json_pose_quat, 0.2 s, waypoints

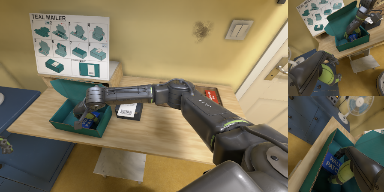R 529 50 889, 10 -9 -99, 69 72 0, 67, tips 15 6 124, 24 87 126, 6 88 126, -10 42 64, -22 39 57. L 413 300 996, -8 -16 -98, -91 42 0, 30, tips 14 -25 124, 24 -69 126, 6 -69 125, -10 -40 66, -22 -39 59. Base. Head -26 46. Camera 96 -33 1414, 63 -30 -72, -43 -90 0
{"right": {"position": [0.529, 0.050, 0.889], "rotation": [0.061, 0.371, 0.926, -0.023], "gripper": 0.067, "thumb": [0.015, 0.006, 0.124], "index": [0.024, 0.087, 0.126], "middle": [0.006, 0.088, 0.126], "ring": [-0.010, 0.042, 0.064], "little": [-0.022, 0.039, 0.057]}, "left": {"position": [0.413, 0.300, 0.996], "rotation": [0.078, 0.538, -0.838, 0.048], "gripper": 0.030, "thumb": [0.014, -0.025, 0.124], "index": [0.024, -0.069, 0.126], "middle": [0.006, -0.069, 0.125], "ring": [-0.010, -0.040, 0.066], "little": [-0.022, -0.039, 0.059]}, "base": [0.000, 0.000, 0.000], "head": [-0.449, 0.798]}

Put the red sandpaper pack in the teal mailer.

{"right": {"position": [0.529, 0.050, 0.901], "thumb": [0.015, 0.005, 0.124], "index": [0.024, 0.088, 0.126], "middle": [0.006, 0.087, 0.126], "ring": [-0.010, 0.041, 0.065], "little": [-0.022, 0.039, 0.058]}, "left": {"thumb": [0.015, -0.025, 0.124], "ring": [-0.010, -0.040, 0.065], "little": [-0.022, -0.039, 0.058]}, "head": [-0.447, 0.798]}
